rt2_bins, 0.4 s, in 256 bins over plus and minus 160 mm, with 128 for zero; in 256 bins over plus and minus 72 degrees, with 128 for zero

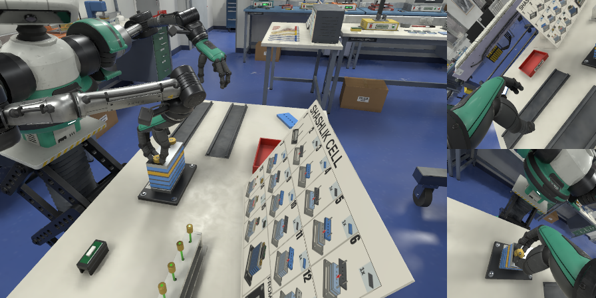R 429 -66 120, 1 1 -100, -98 19 -1, 15, tips 16 32 124, 23 62 125, 5 62 125, -10 43 56, -22 41 51. L 414 322 183, 1 -1 -100, -98 20 -1, 77, tips 15 -1 124, 24 -93 126, 6 -93 125, -10 -40 66, -21 -39 60. Base. Camera 777 -516 496, -30 78 -54, 93 36 0

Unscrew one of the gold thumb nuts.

0 128 128 128 127 129 139 254 128 128 128 128 128 128 128 128 128 128 128 128 128 128 128 128 128 128 128 128 128 50 128 128 128 128 128 128 128 128 128 128 128 128 128 128 128 128 128 128
